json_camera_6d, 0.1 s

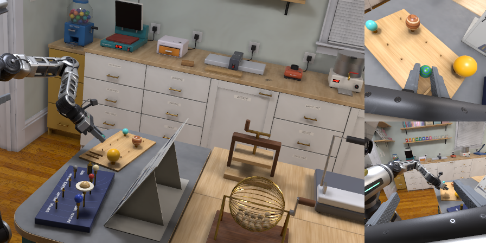R -591 -80 1442, 28 -28 92, 96 11 -26, 110. L -335 67 1956, 62 65 43, 19 41 -89, 22. Camera 1826, 13 -91 -39
{"right": {"position": [-0.591, -0.080, 1.442], "rotation": [0.030, -0.955, -0.295, 0.959, 0.110, -0.260], "gripper": 0.110}, "left": {"position": [-0.335, 0.067, 1.956], "rotation": [0.760, -0.636, -0.133, 0.187, 0.410, -0.893], "gripper": 0.022}}

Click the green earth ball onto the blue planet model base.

{"right": {"position": [-0.591, -0.080, 1.442], "rotation": [0.030, -0.955, -0.295, 0.959, 0.110, -0.260], "gripper": 0.110}, "left": {"position": [-0.337, 0.052, 1.915], "rotation": [0.767, -0.617, -0.176, 0.119, 0.406, -0.906], "gripper": 0.013}}
